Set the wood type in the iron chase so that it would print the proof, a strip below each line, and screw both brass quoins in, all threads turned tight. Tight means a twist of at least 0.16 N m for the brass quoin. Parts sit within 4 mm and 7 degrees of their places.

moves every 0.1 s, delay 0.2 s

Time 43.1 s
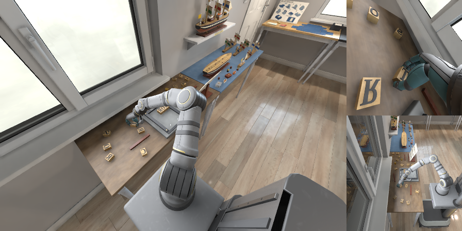C549 R438669379499600500401499517038t513514605i518564606m503564605e519580340 E452550

Rt501519495i500488497m500494498
Rt502525493i499484496m500492498
Rt502521494i499487496m501493498
Rt501519496i499486497m501492499
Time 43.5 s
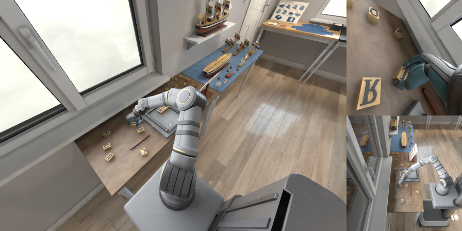C549 R438669379499600500401499517033t513517604i518562605m503563605e519580340 E452550

Rt501516497i500488498m500493499
Rt501514497i500490498m500494499
R500498500t501511498i500492499m500496499
R500491500t501509498i500494499m500497499
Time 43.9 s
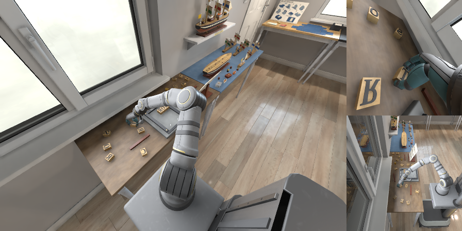C549 R438669379499600500401499517033t513516605i518561605m503562605e519580340 E452550

R501482501t500507499i500496499m500498499
R505471503500503500500t500506499
R513465507500506500500
R527466514500512500500t500510498i500494499m500497499
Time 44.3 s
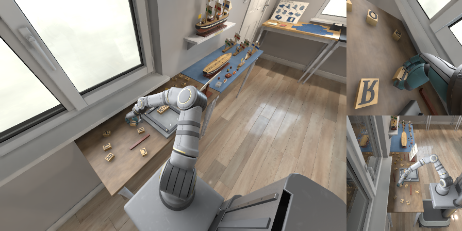C549 R438665379499600500401499517034t513515604i518562605m503563605e519579339 E452550

R542472521500519500500t501513498i499492499m500496499
R556482528500525500500t501514497
R565491532500529500500i499491498m500495499
R565497533499529500500t501513498i500491498
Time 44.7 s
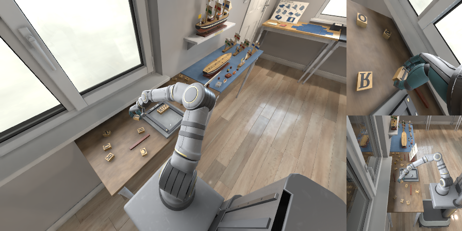C549 R447655384499600500405499531034t513516604i518562605m503562605e523572333 E452550

R559499531500527500500t501512498
R545500523500521499500
R531500516500515499500t501511498i500493499m501497499
R517500508
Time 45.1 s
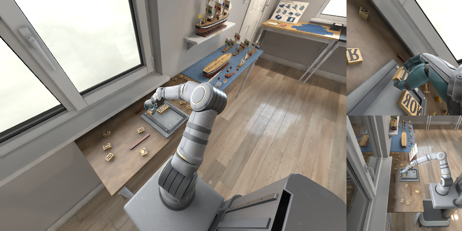C549 R468653395499600500420499560033t513516604i518561605m503562605e529567327 E452550

hold
R502500502
hold
hold
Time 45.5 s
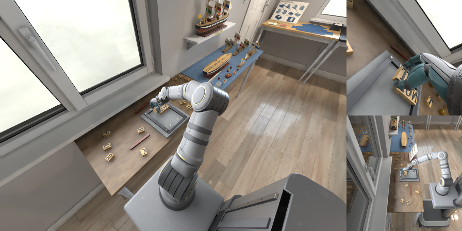C549 R474654398500600500426500567034t513516604i518562605m504562605e529565325 E452550

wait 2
R499513500501500500500
R499524500
R500529500501501499500
R502524502
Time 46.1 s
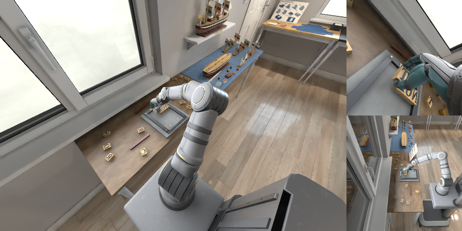C549 R474655398500600500426500567034t513516604i518562605m504562605e529566326 E452550

R502516503
R503509503500500500500t501508499i500495499m500497500
R501504502t500503500i500498500m500499500
Rt500499500i500501500m500501500
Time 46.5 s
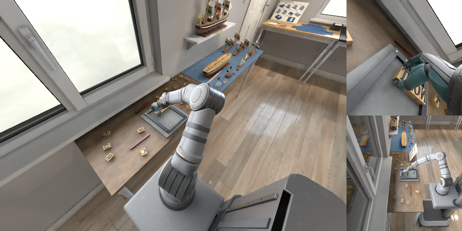C549 R474663398500600501426500568034t513516604i518562605m504562605e528569329 E452550

Rt500499500i500501500
Rt500498500i500502500m500502500
Rt500498500i500503500m500503500
Rt500498500
Ri500503500
hold
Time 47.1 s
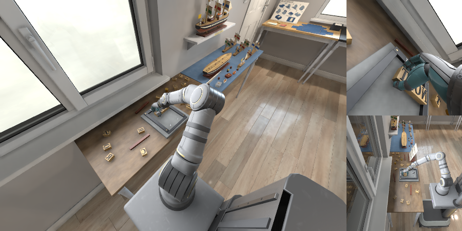C549 R475664399500600501426500568039t513513605i518564606m504565605e529570330 E452550

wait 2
R500492500
R500484500499500500500
R500474500
R500471501
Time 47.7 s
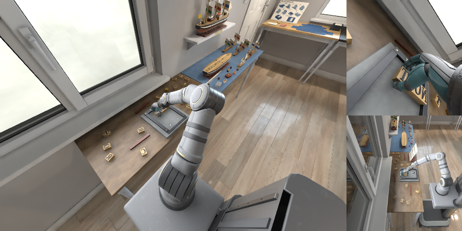C549 R475663399500600501426500568042t513512605i518567606m504567605e529570329 E452550

R500477501
hold
hold
hold
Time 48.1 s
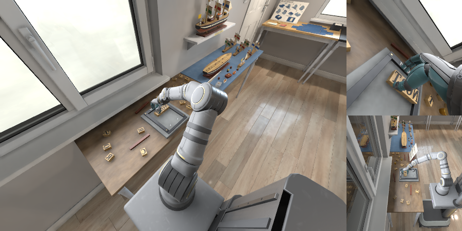C549 R475655399500600500426500568042t513512605i518567606m504567605e529566326 E452550

hold
hold
B500495500
B500485500
B500473500
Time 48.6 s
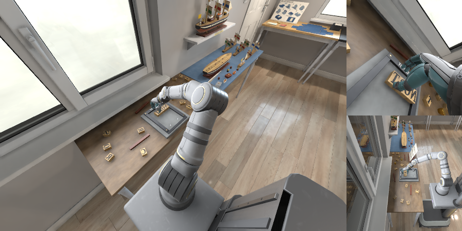C549 R475654399500600500426500568042t513512605i518567606m504567605e529566326 E452550

B499463500
B499454499
B499446499
B500439499
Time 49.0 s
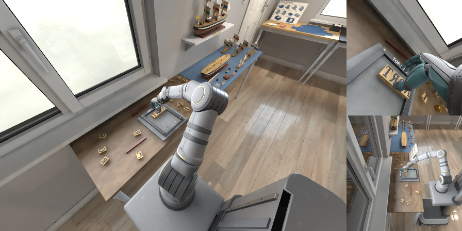C549 R475654399500600500426500568042t513512605i518567606m504567605e529566326 E452550

B500434500
B499430500
R500500500 B499429499
B499429499
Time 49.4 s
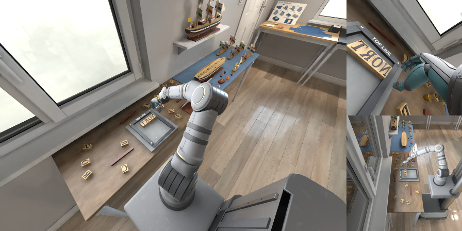C549 R475654399500600500426500568042t513512605i518567606m504567605e529566326 E452550

B499432499
B499436500
B499441500
B500448500
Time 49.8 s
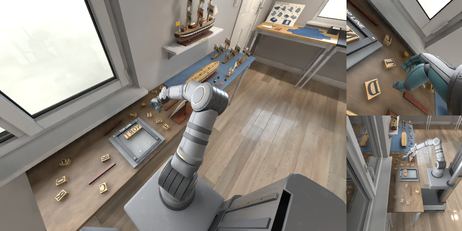C549 R475654399500600500426500568042t513512605i518567606m504567605e529566325 E452550

B500457499
B500468499
B499478500
B499489500
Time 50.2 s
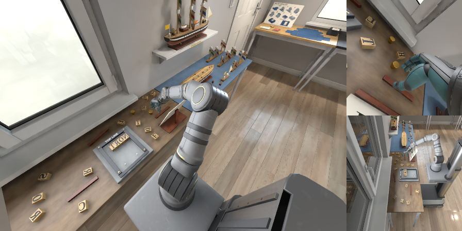C549 R475654398500600500426500568042t513512605i518567606m504567605e529566325 E452550

hold
hold
hold
hold
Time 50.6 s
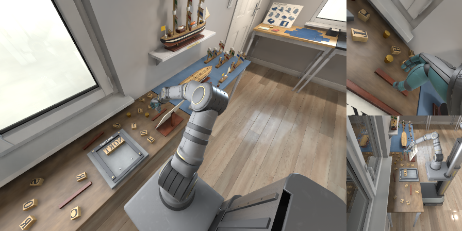C549 R474654398500600500426500568042t513512605i518567606m504567605e529566325 E452550

R493502503500505500500m500501500
R483504506500510500500t500498500i500502500m500503500
R468505511500519500500
R456504516500527500500e428488505
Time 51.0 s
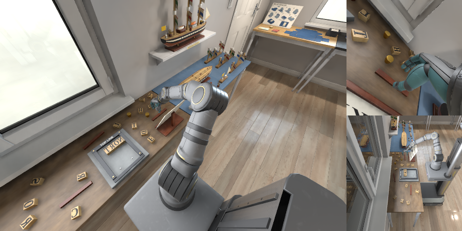C549 R474654399500600500427500568042t513512605i518567606m504567605e528565326 E452550

R448503519500532500500e413491501
R445503520501534500500e408500497
R446505520501533500500e409510493
R454505517502528500500e424516492
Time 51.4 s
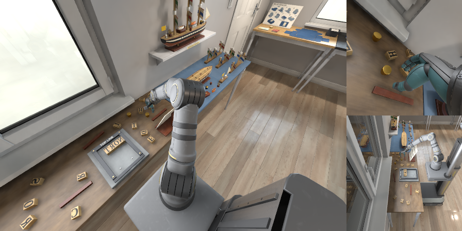C549 R463657403500600498447501585046t513510605i518569606m504569605e509562328 E452550

R464504514502522500500
R478502508
R489501504501507500500
hold
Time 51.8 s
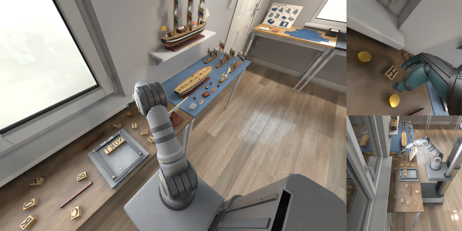C549 R447658409500600499478501597046t513510605i518569606m504569605e484566326 E452550

hold
hold
hold
hold
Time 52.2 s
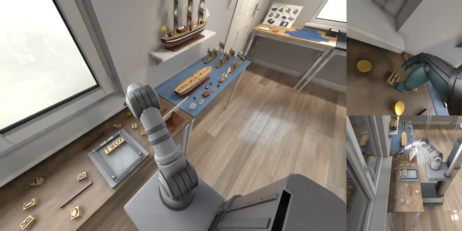C549 R444659410500600500484500599046t513510605i518569606m504569605e479568326 E452550

hold
hold
R501500500
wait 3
R500508500500501499500
R499518500
R499527500
R499529500
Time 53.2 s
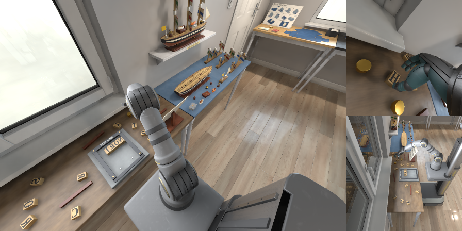C549 R444660410500600500484500599046t513510605i518569606m504569605e479568326 E452550

R500521500
Rt500503500i499497500m500497500
Rt500505500i499495500m500495500
Rt500505500i500495500m500495500
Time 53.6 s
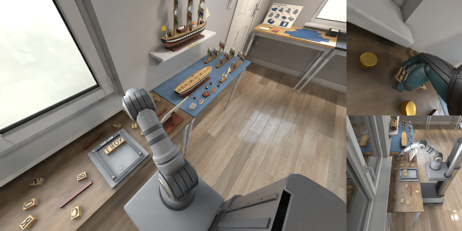C549 R444668409501600500484500599046t513510605i518569606m504569605e475573327 E452550

Rt500505500i500495500m500495500
Rm500499500
Rt501515497i500490498m500495499
Rt502526493i499483496m500492498
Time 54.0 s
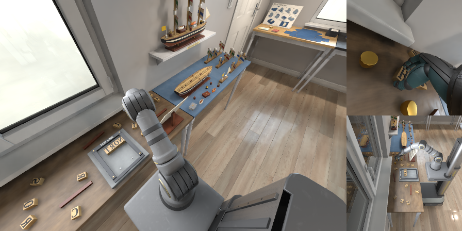C549 R444669409500600500484500599036t513515605i518563606m504564605e475573327 E452550

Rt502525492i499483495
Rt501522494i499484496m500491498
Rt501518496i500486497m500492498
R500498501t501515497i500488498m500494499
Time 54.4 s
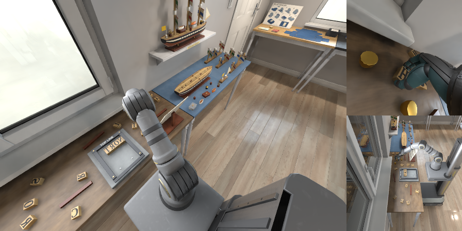C549 R444669409500600500484500599032t513518604i517562605m504563605e475573327 E452550

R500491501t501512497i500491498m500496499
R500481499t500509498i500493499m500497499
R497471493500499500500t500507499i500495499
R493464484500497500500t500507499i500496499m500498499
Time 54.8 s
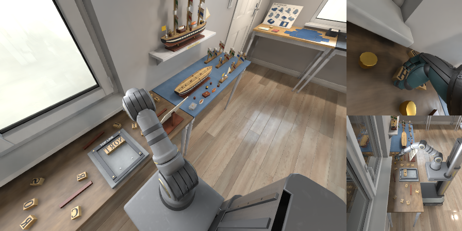C549 R444667410500600500484500599033t513516604i517562605m503562605e475573327 E452550

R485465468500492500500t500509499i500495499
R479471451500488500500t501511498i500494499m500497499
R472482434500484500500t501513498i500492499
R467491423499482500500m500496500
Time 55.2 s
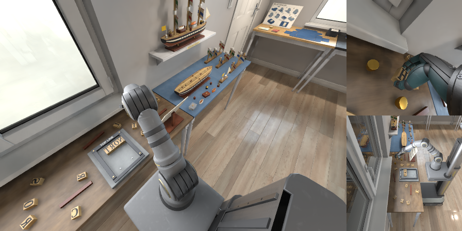C549 R441657403500600500480500598034t513516604i518562605m503563605e478566322 E452550

R464498417499481500500
R463500415499481500500m500496499
R463501414499480500500t501510498
R463500414499480500500t501509499i500494499
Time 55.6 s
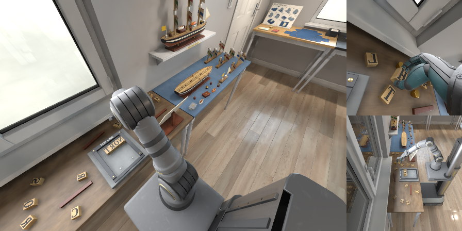C549 R431653379500600501460500592033t513516604i518562606m503563606e478556308 E452550

R464500415499480500500t501508499m500497499
R464500416500480500500
R467501421500481500500i500495499m500498500
R470500429500483500500
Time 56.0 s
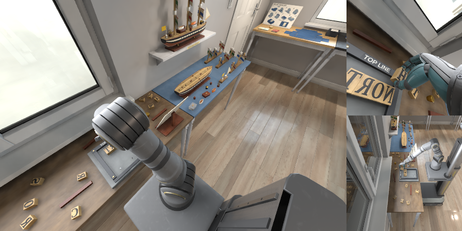C549 R419653351500600500441500581034t513516605i518562606m503562605e476552293 E452550

R477500446499487500500
R484500463499491500500
R492500481
R496500492
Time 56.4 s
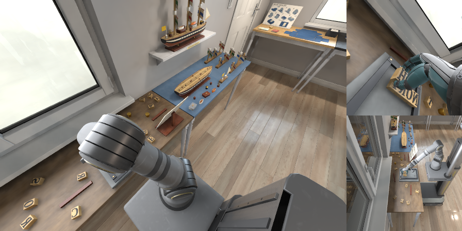C549 R409653329500600501427500568034t513516605i518562605m503563605e476551282 E452550

R499500498
hold
hold
hold
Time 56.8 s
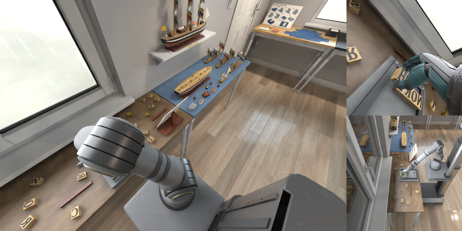C549 R408653325500600500425500566034t513516605i518562605m503563605e476551280 E452550

hold
R500509500506500495500
R499516501511500492500
R499516501511500492500
R501509503
R502503504
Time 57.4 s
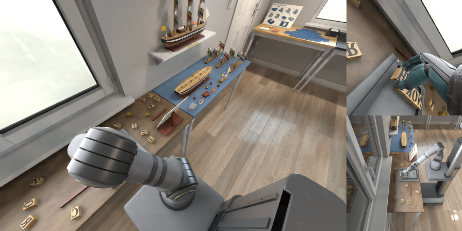C549 R408657325506600507425500566034t513516605i518562605m503563605e473553277 E452550

R503502504
R502504503
R501506502
R500507501
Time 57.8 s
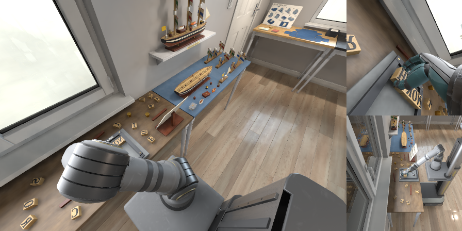C549 R408658326508599510425499567034t513516605i518562605m503563605e470556272 E452550

R500508500
R500507500
R500506500t500506499i499496499
Rt500502500i500499500m500499500
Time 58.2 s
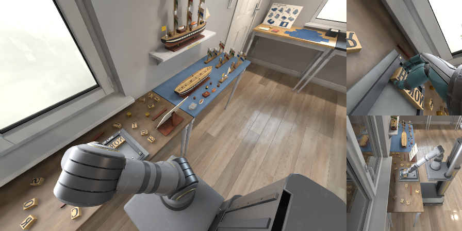C549 R408661326508599511425499567034t513516605i518562605m503563605e468558271 E452550

Rt500499500i500501500m500501500
Rt500499500m500502500
Rt500498500i500502500m500502500
Rt500498500i500503500m500503500
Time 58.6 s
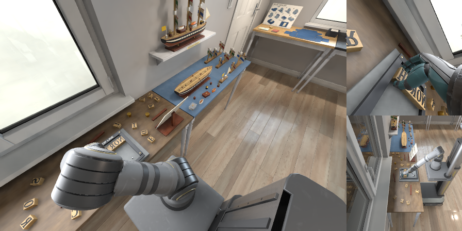C549 R408662326508599511425499567036t513514605i518563605m503563606e467559270 E452550

Rt500497500i500503500m500503500
Rt500498500m500502500
hold
hold
R501490502494500504500
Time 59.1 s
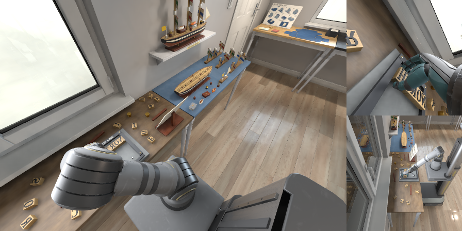C549 R408662326508599511425499567043t513512605i518567605m503567606e467559270 E452550

R502480502489500508500
R502476503489500508500
R501480503494499505500t500504500i500497500m500497500
R500489503498497501500t500509500i500491500m500491500
R499496505501494498500t500504500i500498500m500498500
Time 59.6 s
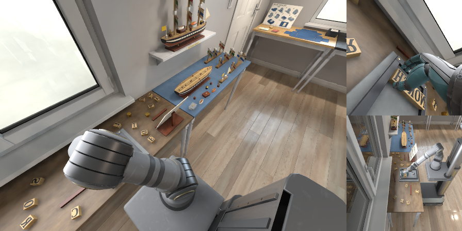C549 R408659326503600503425500567043t513512605i518567605m503567606e472554278 E452550

R498500510502488495500t501515497i500491498m500495498
R496502516504482493500t500504500i500496500m500496500
R494502522506474491500t500503500i500496500m500495500
R493503528508466490500t499499501i500498501m500496501
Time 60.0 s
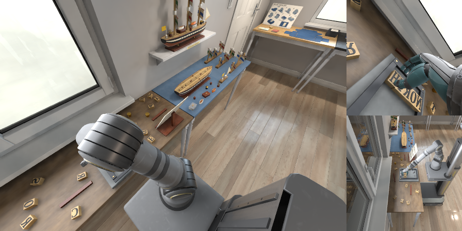C549 R408655327503600502421501562029t513519604i518561605m503562605e475552284 E452550

R492504534510458489500t500509498i500494499m500497499e514512568
R491504539512451490500t502521493i499487496m500494497
R491505543513445492500t500499500i500501500m500499500
R491505547513441495500i500505501m500501501
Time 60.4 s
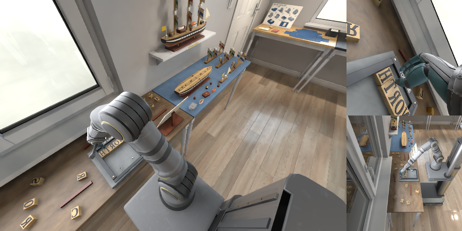C549 R406657336512598513406508532019t513524604i518555605m503556605e478553301 E452550

R491503550512441499500
R492501550510444502500
R493500546507450503500
R495502539505456503500
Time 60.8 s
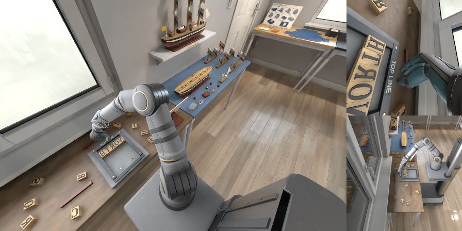C549 R403659350506594533406516471017t513525604i518555605m503555605e487567329 E452550

R496503531503464502500
R497503524502471501500
R498502517501479501500
R498502511500486500500
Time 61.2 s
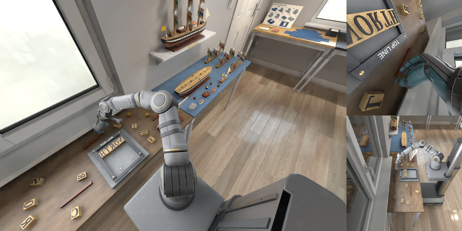C549 R400659364484592537432517428020t513523604i518556605m503556605e494589343 E452550

hold
R499500502500497500500
hold
R500499500
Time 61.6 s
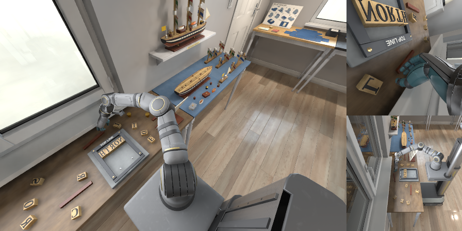C549 R399660369477592533448517417020t513523604i518556605m503556605e491596345 E452550

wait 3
R501500499501500500500
hold
R500503500
R498508503
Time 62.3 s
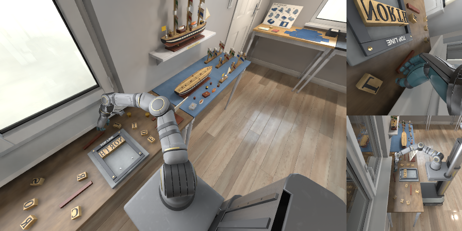C549 R399660369477591533448517416020t513523604i518556605m503556605e491596345 E452550

R496516507
R494521509
R494521509
R495516507
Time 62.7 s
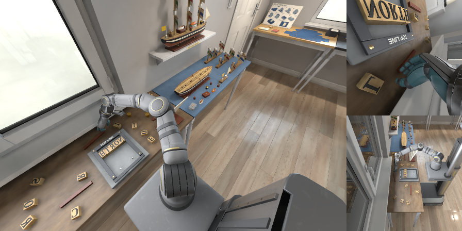C549 R399662369477591534448518416020t513523604i518556605m503556605e490597345 E452550

R497509504
hold
R498501498
R496501495
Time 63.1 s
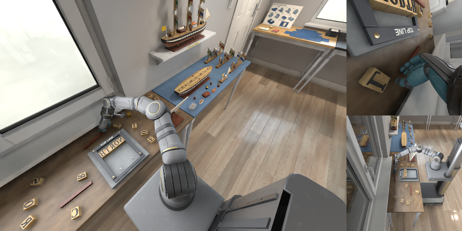C549 R397668372477591534448518416020t513523604i518556605m503555605e487602345 E452550

R493501489
R489501483
R487500479
R486500478m500502501
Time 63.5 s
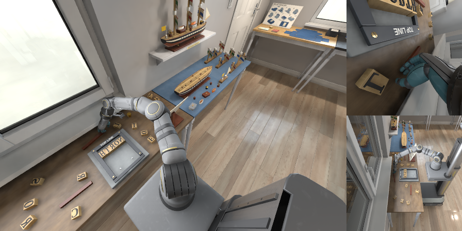C549 R396668371477591534448518416019t513523604i518555605m503555605e486602344 E452550

R486501478
R486501478
R487501478m501502501
R486501477i500500501m501503501
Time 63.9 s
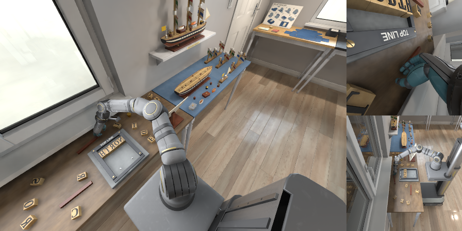C549 R391668364477591534448518416019t513523604i518555605m503555605e484600344 E452550

R486501478
R486501478e491500496
R486501478i500501500m500504501
R486501478
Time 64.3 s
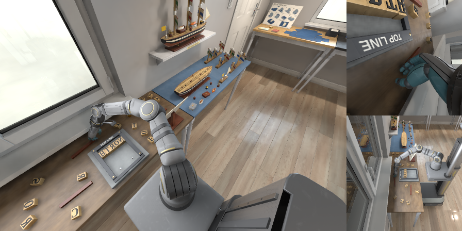C549 R387668357477591534448518416019t513523604i518555606m504554605e481599342 E452550

R486501477i501502500
R486501477m500504501
R486501478m500504501
R486501478m500504501
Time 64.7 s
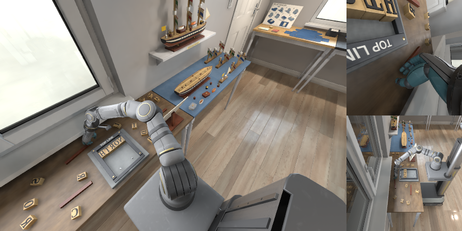C549 R382668349477591534448518416019t513523604i518555605m504555605e478598341 E452550

R486501478i500502500
R486501478
R486501478i499502500
R486501479
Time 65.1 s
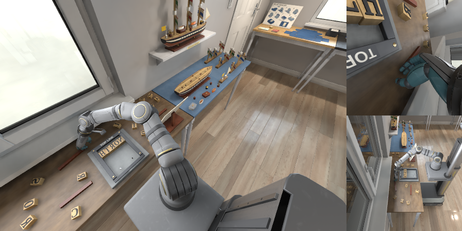C549 R378668342477591534448518416020t513523604i518555605m504556605e474597338 E452550

R489501483
R492501487
R496501494i500499500m500503501
R500501499
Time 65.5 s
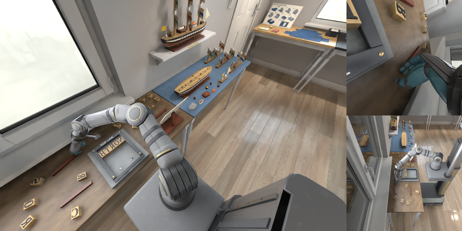C549 R373668335477591534448518416021t513523604i517557605m504556605e470597336 E452550

R502498500
R504493498
R505485494
R507478492m500499500
